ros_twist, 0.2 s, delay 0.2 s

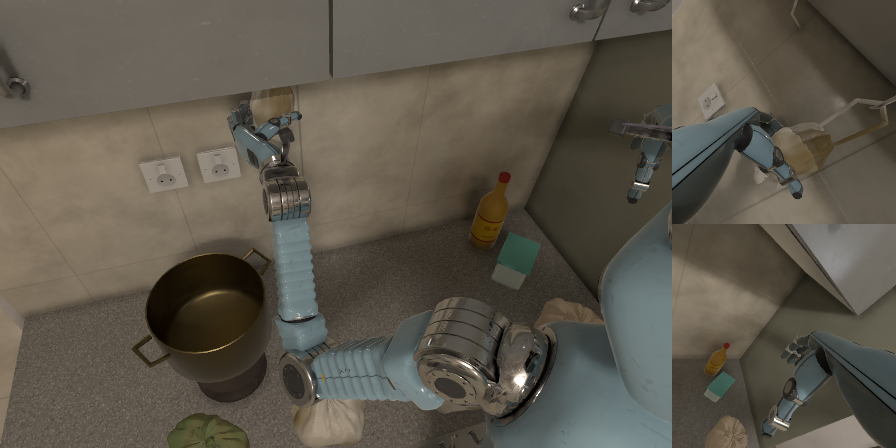R 428 55 611, 0 0 -100, 100 0 0, 108, tips 16 23 126, 25 155 127, 7 155 127, -11 156 122, -28 156 103. L 346 679 551, 100 -4 1, -4 -99 11, 85, tips 16 -39 129, 25 -141 128, 6 -141 128, -11 -144 123, -28 -143 107. Camera -263 204 1064, 59 32 -74, 48 -88 0

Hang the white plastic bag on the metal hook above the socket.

right_twist: {linear: {x: 0.000, y: 0.000, z: 0.000}, angular: {x: 0.00, y: 0.00, z: 0.00}}
right_gripper: {position: 0.108}
right_thumb: {thumb_x: 0.000, thumb_y: 0.000, thumb_z: 0.000}
right_index: {index_x: 0.000, index_y: 0.000, index_z: 0.000}
right_middle: {middle_x: 0.000, middle_y: 0.000, middle_z: 0.000}
right_ring: {ring_x: 0.000, ring_y: 0.000, ring_z: 0.000}
right_little: {little_x: 0.000, little_y: 0.000, little_z: 0.000}
left_twist: {linear: {x: -0.134, y: -0.050, z: -0.020}, angular: {x: 0.00, y: 0.00, z: 0.00}}
left_gripper: {position: 0.108}
left_thumb: {thumb_x: 0.000, thumb_y: 0.006, thumb_z: -0.001}
left_index: {index_x: 0.002, index_y: -0.008, index_z: 0.001}
left_middle: {middle_x: 0.000, middle_y: 0.000, middle_z: 0.000}
left_ring: {ring_x: 0.000, ring_y: 0.000, ring_z: 0.000}
left_little: {little_x: 0.005, little_y: 0.005, little_z: 0.004}
